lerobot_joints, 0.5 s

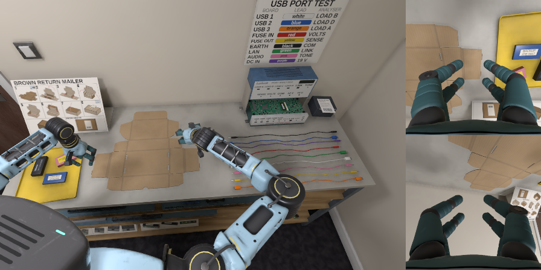R joints 85 61 -96 104 60 -38 -55, 616 -216 1088, 67 29 -68, -38 93 2, 34, tips 19 -25 131, 19 25 131, -19 25 131, -19 -25 131. L joints 73 40 -79 78 77 -87 -53, 554 231 1009, 0 0 -100, 0 100 0, 34, tips 19 25 132, 19 -25 131, -19 -25 131, -19 25 131. Torso joints 823. Base. Camera 36 -216 1849, 59 -7 -80, -8 -100 3
{"right_j1.pos": 84.5, "right_j2.pos": 61.1, "right_j3.pos": -95.8, "right_j4.pos": 103.7, "right_j5.pos": 60.5, "right_j6.pos": -37.6, "right_j7.pos": -55.0, "right_grip.pos": 30, "right_thumb_x.pos": 18.6, "right_thumb_y.pos": -25.2, "right_thumb_z.pos": 131.3, "right_index_x.pos": 18.6, "right_index_y.pos": 25.0, "right_index_z.pos": 131.2, "right_middle_x.pos": -18.6, "right_middle_y.pos": 25.0, "right_middle_z.pos": 131.2, "right_ring_x.pos": -18.6, "right_ring_y.pos": -24.9, "right_ring_z.pos": 131.2, "left_j1.pos": 73.4, "left_j2.pos": 39.9, "left_j3.pos": -79.0, "left_j4.pos": 77.5, "left_j5.pos": 77.2, "left_j6.pos": -87.1, "left_j7.pos": -53.3, "left_grip.pos": 30, "left_thumb_x.pos": 18.6, "left_thumb_y.pos": 25.0, "left_thumb_z.pos": 131.5, "left_index_x.pos": 18.6, "left_index_y.pos": -25.0, "left_index_z.pos": 131.0, "left_middle_x.pos": -18.6, "left_middle_y.pos": -25.0, "left_middle_z.pos": 131.0, "left_ring_x.pos": -18.6, "left_ring_y.pos": 24.9, "left_ring_z.pos": 131.0, "t1.pos": 822.9, "forward.pos": 0.0, "left.pos": 0.0, "turn_left.pos": 0.0}

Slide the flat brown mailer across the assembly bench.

{"right_j1.pos": 78.7, "right_j2.pos": 44.8, "right_j3.pos": -86.4, "right_j4.pos": 85.3, "right_j5.pos": 74.8, "right_j6.pos": -76.0, "right_j7.pos": -57.8, "right_grip.pos": 31, "right_thumb_x.pos": 18.6, "right_thumb_y.pos": -25.9, "right_thumb_z.pos": 131.2, "right_index_x.pos": 18.6, "right_index_y.pos": 25.3, "right_index_z.pos": 131.5, "right_middle_x.pos": -18.6, "right_middle_y.pos": 25.3, "right_middle_z.pos": 131.5, "right_ring_x.pos": -18.6, "right_ring_y.pos": -25.3, "right_ring_z.pos": 131.5, "left_j1.pos": 73.5, "left_j2.pos": 39.9, "left_j3.pos": -79.0, "left_j4.pos": 77.7, "left_j5.pos": 77.3, "left_j6.pos": -87.4, "left_j7.pos": -53.3, "left_grip.pos": 30, "left_thumb_x.pos": 18.6, "left_thumb_y.pos": 25.1, "left_thumb_z.pos": 131.5, "left_index_x.pos": 18.6, "left_index_y.pos": -25.0, "left_index_z.pos": 131.1, "left_middle_x.pos": -18.6, "left_middle_y.pos": -25.0, "left_middle_z.pos": 131.1, "left_ring_x.pos": -18.6, "left_ring_y.pos": 25.1, "left_ring_z.pos": 131.1, "t1.pos": 820.9, "forward.pos": 0.1, "left.pos": 0.0, "turn_left.pos": 0.0}
